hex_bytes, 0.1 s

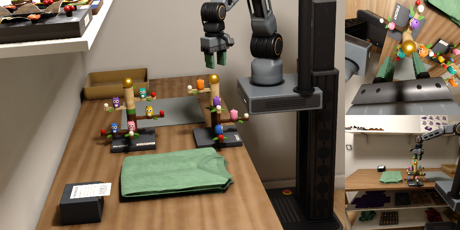R 125 473 1811, 0 100 0, -79 0 -62, 46. Base. Camera 1594, -3 34 94, 100 8 0

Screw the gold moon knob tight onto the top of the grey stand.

7C374B796800800800839800800800
